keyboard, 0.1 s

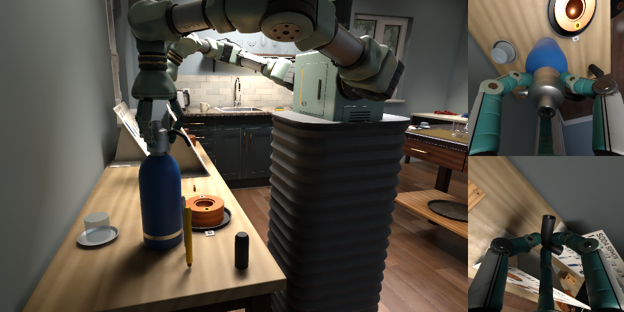R -315 63 1097, -57 82 -7, -44 -22 87, 15, tips 0 -15 146, 14 9 146, -13 8 146. L -172 133 630, 0 100 0, 91 0 41, 42, tips 0 30 145, 24 -15 145, -25 -15 145. Base. Camera 391, 0 26 97, 100 -1 0

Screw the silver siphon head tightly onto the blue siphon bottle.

R> x15 L> x15
